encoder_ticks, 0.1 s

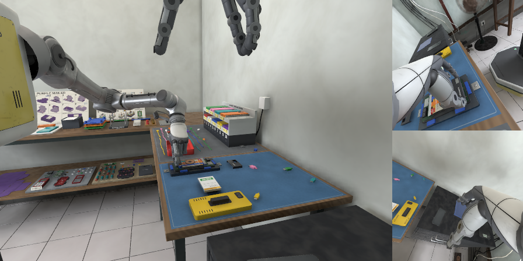R joints 94 53 -54 116 -104 101 -101, 515 -67 409, 0 0 -100, 100 0 0, 104, tips 9 -10 133, 25 112 135, 7 113 135, -11 113 131. L joints 1 65 -9 120 95 -72 -46, 433 373 47, -8 -4 -100, -26 97 -1, 41, tips 12 -12 134, 18 -89 135, 7 -49 68, -11 -47 60. Torso joints 742. Base. Camera 491 -381 364, 4 97 -25, 100 -4 -2
3123,2646,1437,3365,860,3201,904,104,9,-10,133,25,112,135,7,113,135,-11,113,131,2056,2791,1945,3409,3125,1234,1522,41,12,-12,134,18,-89,135,7,-49,68,-11,-47,60,742,0,0,2048

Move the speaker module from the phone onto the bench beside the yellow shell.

3123,2646,1438,3365,860,3201,904,104,9,-10,133,25,112,135,7,113,135,-11,113,131,2059,2796,1949,3413,3131,1232,1528,25,15,-51,125,20,-52,126,7,-48,68,-11,-46,60,742,0,0,2048
